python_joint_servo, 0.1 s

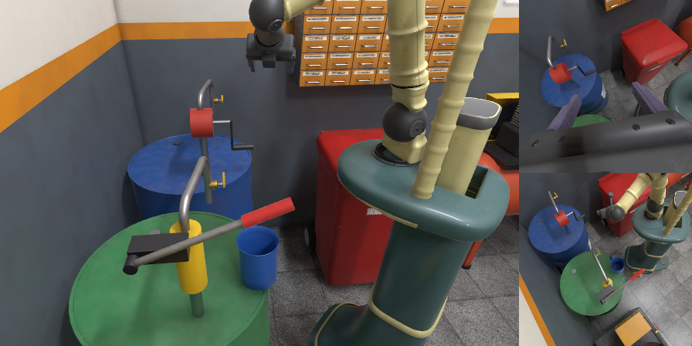R joints -56 10 -2 104 -42 88 -58, 381 193 563, 39 -61 -69, -84 -54 0, 92. Torso joints 899. Camera -168 921 800, 53 -66 -53, -78 -63 0
arm.servo_j([-0.979, 0.169, -0.029, 1.811, -0.739, 1.543, -1.017])
arm.gripper.move(0.092)
torso.move(0.899)

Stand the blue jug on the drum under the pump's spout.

arm.servo_j([-0.954, 0.273, -0.071, 1.783, -0.650, 1.627, -0.818])
arm.gripper.move(0.089)
